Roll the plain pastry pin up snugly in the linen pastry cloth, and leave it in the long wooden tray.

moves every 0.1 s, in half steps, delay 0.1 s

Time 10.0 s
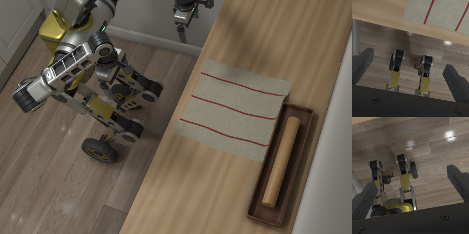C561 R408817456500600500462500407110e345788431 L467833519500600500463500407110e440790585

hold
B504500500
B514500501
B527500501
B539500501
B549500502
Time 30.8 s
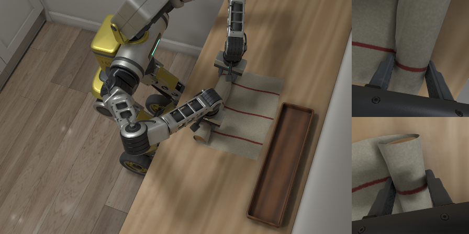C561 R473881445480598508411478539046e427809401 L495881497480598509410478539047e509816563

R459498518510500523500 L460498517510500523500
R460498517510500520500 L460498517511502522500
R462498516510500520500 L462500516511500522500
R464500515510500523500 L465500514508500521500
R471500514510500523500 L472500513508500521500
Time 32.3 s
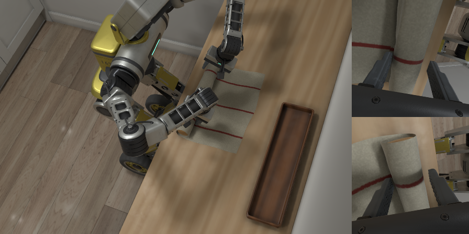C561 R460875450468594514414465538056e421807399 L483876502468594514414465538057e508813566

R494472502485500466500 L497472502485500466500
R485484506484500465500 L483484508485500466500
R476494511485500466460 L474492512486500468460e475456516
R474502512492500479460 L474502512492500479460
R480508510498500494467 L480510510497500492460
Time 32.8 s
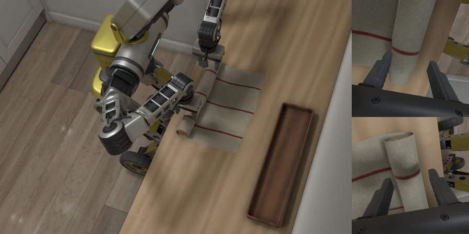C561 R456870452500600500408500540030e409804398 L479870504499600500408499540040e502802571

R489508506 L489510506500500500488
hold
L499500498
hold
hold
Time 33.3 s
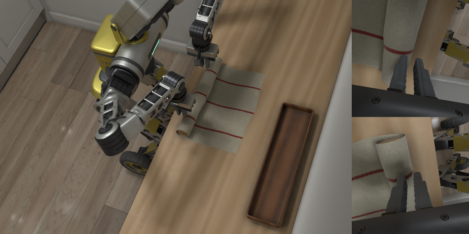C561 R454872453500600500408500540012e409804398 L477872505500600500408500540012e502802570

hold
R500516500 L500514500
R502526499 L502526499
R515518494 L515518494
R529506488e512496503 L529506488
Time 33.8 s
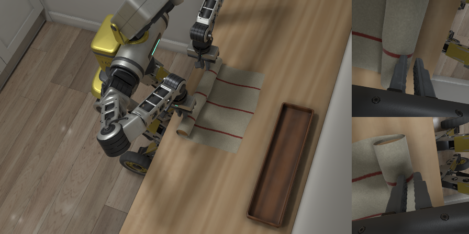C561 R456875452500600500408500540012e411805398 L478875504500600500408500540012e504803569

R537504482 L538504484
R540506483 L541506484
R538504484 L538504484
R538504484 L538504484
R540504483 L538506484e502506493
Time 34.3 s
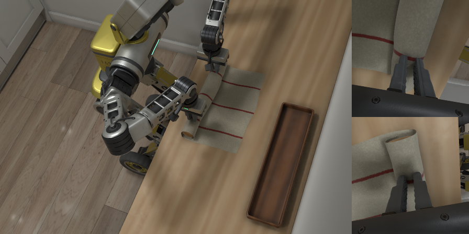C561 R467875448500600500408500540012e415805399 L489874499500600500408500540013e505806568

R535502484 L536504485e502504493
R522496489 L524508492
R502490499 L509508498
R471488514
R450496523
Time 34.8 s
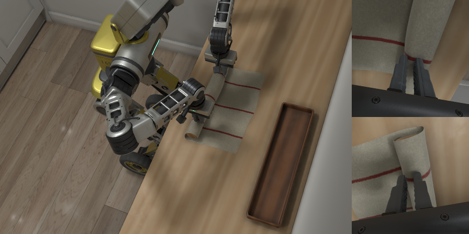C561 R468873447500600500408500540012e416805399 L493875497500600500408500540012e505807567

R460508517e482496499
R485516506 L503506500
R511512494 L514508495
R528504487 L524510489
R536504485 L518500494
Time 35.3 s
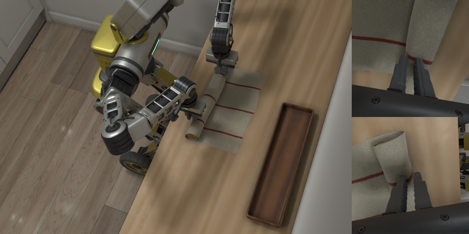C561 R466874448500600500408501540012e415805399 L497875496500600500408500540012e506808567

R538506484 L501490502
R537504482 L476488511
R537504482 L462494516e493484510
R537504482 L477508510
R535504484 L500516500
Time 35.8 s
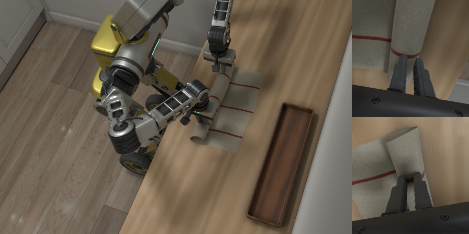C561 R475874444500600500408500540012e420806400 L492874498501600500408501540012e505806568

R537508482 L520512490
R534508485 L532504486
R518496491 L535504484
R502488499e496490505 L538506484
R477488510 L538506484
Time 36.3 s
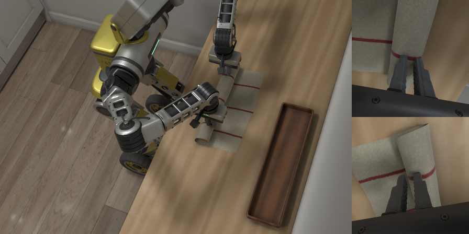C561 R481874441500600500408500540012e423805401 L499875495500600500408500540012e506808566

R463494518 L536504485
R477508510 L535504484
R502516499 L535504484e501504484
R520512490 L536506485e501504484
R532504486 L534510485e504508485
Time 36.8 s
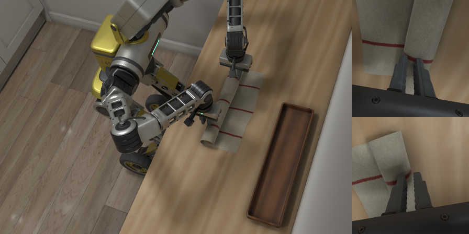C561 R478875442500600500408500540012e421806400 L509874491500600500408500540012e507810562

R535502484 L520500490
R535504484 L502488499
R537504482499500498500 L477488510499500498500
R535504484 L463496518
R536502485499500498500 L476508511499500498500
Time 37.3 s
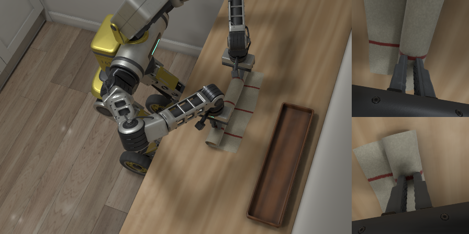C561 R489874438501600500408501540012e426806402 L506873492501600500408501540012e507809563

R534504485499500498500 L498514501498500497500
R523504490 L506512498
hold
L502504499
hold
R503504498 L503504498
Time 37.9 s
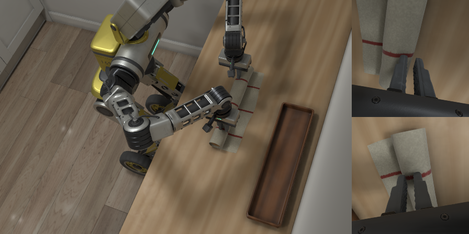C561 R492874436501600499408501540012e429807403 L507875492502600499408503540012e507810564

R520506490499500496500 L517502492
R534506485e514500509 L532502486500500500500e499502486
R524498489499500498500 L540504483500500497500
R502488499499500498500 L538504484
R476486511499500496500 L535504484499500498500
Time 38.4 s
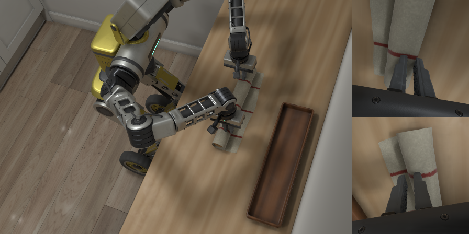C561 R496873434503600498408504540012e431806404 L514874488504600499408504540012e507811561

R462498516 L535504484499500498500
R477510510499500498500 L535502484
R500516500499500498500 L537504482499500498500
R520512493499500498500 L538508484498500497500
R532504486499500498500 L532508486
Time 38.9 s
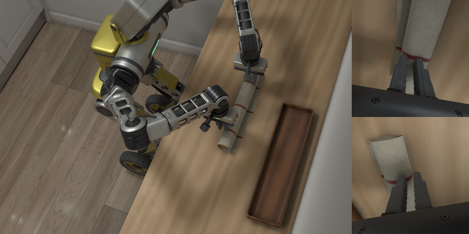C561 R492875436506600498409506540012e428807403 L523874485505600498408506540012e508813556

R537502482499500498500 L521498492
R538504484499500498500 L502490499500500497500e494486499
R536502485499500498500 L474492509
R535502484 L462498516498500497500
R535502484499500498500 L478510511
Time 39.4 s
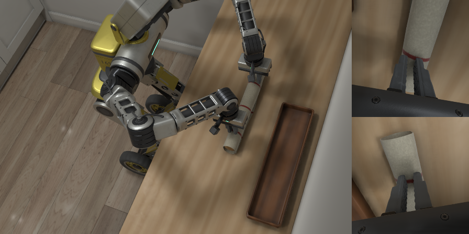C561 R502874432508600496409508540012e434808405 L523873485507600497409508540012e507811558

R535502484 L502516499499500498500
R537506482500500497500 L520512490500500497500
R534508485500500497500e518502511 L532504486
R518498491498500497500e509494508 L535504484499502498500
R499488498 L535502484
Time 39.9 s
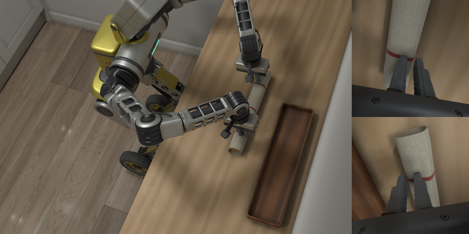C561 R511874428510599496409510540012e438808408 L526875483510599496409511540012e508813556

R477490510 L536502485499500498500
R465500516500500497500 L535500484
R476512511 L535500484
R499518498 L538502484
R521512492 L538504484
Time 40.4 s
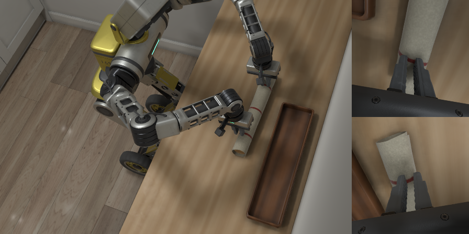C561 R506874430511599495409512540012e434808405 L536874479511599495409512540012e508816550

R533502488 L532506486500500497500e495508474
R536500485 L520498493e495498484
R535500484 L500488500e496490498
R534500485 L477490510
R534502485 L463500518
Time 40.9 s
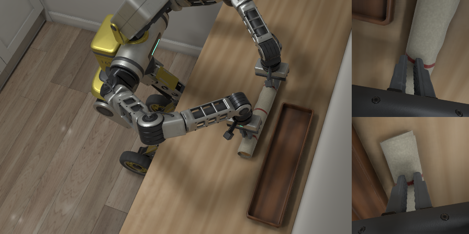C561 R514874426511599496409512540012e441810408 L540873477512599495409512540012e507816548

R536500485 L480504510
R534500485 L503500498
R522502489
hold
hold
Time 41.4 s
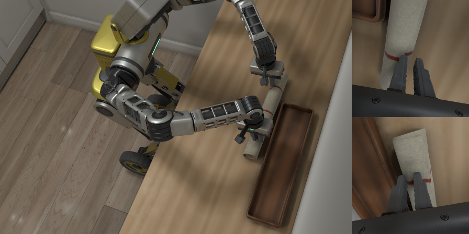C561 R522874423511599496409512540012e446812411 L537873478512599495409513540012e507815549

R500502500499500498500
hold
hold
R500484503500500500540 L502478519
R500468507500500500540 L503456540
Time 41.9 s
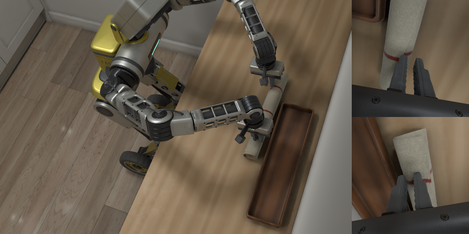C561 R522874423511599495409512540012e445812411 L537873479512599495409513540012e507814551

R503466528498500497540 L501460572e500472570
R506478545498500494520e504476519 L501480594e501480592
R509490556498500494500 L502488606e498490604
R509500556497500492500 L502488606501500502540e493496600
R509504558497500492500 L503490603501500502540e486500595
